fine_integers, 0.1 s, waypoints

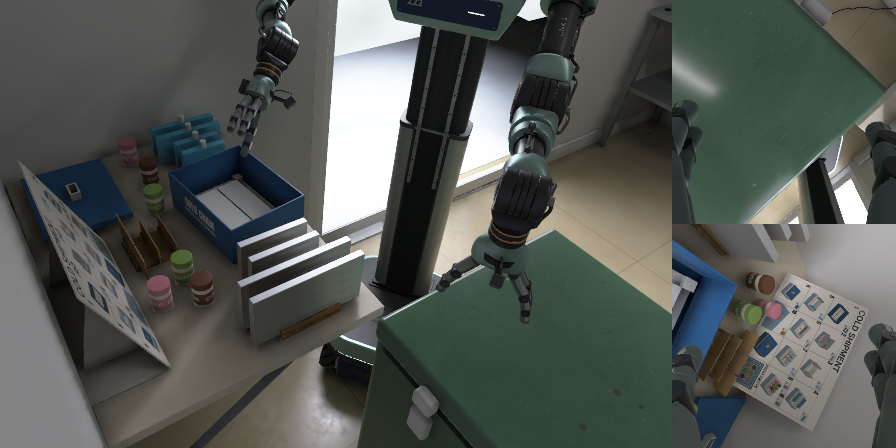R 468 -338 1138, 81 0 -59, 57 22 79, 126, tips 0 -75 146, 12 74 147, -12 74 147. L 657 237 1086, 0 0 -100, 0 -100 0, 126, tips 0 75 145, 12 -74 147, -12 -74 147. Base. Camera 1366 175 1806, -72 -22 -66, -35 93 7
46842,-33775,113848,14401,17951,7351,12610,0,-7491,14557,1151,7366,14673,-1151,7366,14673,65655,23695,108620,-31401,2,35,12610,0,7514,14545,1151,-7408,14653,-1152,-7408,14653,0,0,0

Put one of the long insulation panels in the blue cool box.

45581,-33166,112232,15047,18270,7116,12610,0,-7487,14560,1151,7360,14675,-1151,7360,14675,65616,23635,108666,-31408,2,18,12610,0,7516,14543,1151,-7410,14652,-1152,-7410,14652,17,21,12
